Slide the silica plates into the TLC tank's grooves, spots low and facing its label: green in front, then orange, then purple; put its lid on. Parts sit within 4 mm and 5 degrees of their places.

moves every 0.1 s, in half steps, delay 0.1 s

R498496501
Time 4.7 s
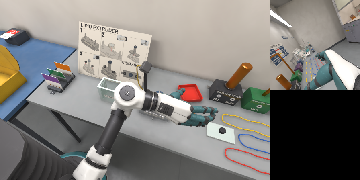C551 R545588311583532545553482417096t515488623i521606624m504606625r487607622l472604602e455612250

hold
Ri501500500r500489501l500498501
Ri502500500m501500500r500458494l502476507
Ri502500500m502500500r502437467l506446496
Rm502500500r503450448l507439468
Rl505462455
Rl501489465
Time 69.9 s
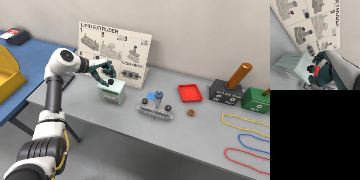C551 R468617362558579481534498594042t514518624i524575625m506575625r490540566l478540559e436599273

R497438497l501499501
R499428496
R499420498
R499426498
R499438498
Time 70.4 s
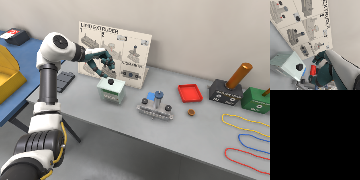C551 R467601362558579481534498594042t514518624i524575625m506575625r490540566l479539560e435594277

R499456498
R499478498
hold
hold
hold
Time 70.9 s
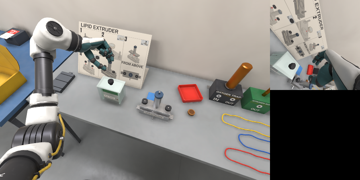C551 R468594362558579481534498594042t514518624i524575625m506575625r490540566l479539560e434592279

R497496497
hold
hold
hold
hold
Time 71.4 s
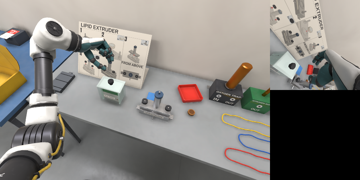C551 R467594362558579480534498594042t514518624i524575625m506575625r490540566l479539560e434592279

hold
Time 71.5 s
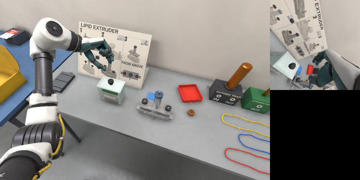C551 R467594362558579480534498594042t514518624i524575625m506575625r490540566l479539560e434592279

hold
hold
hold
hold
R499496498
done
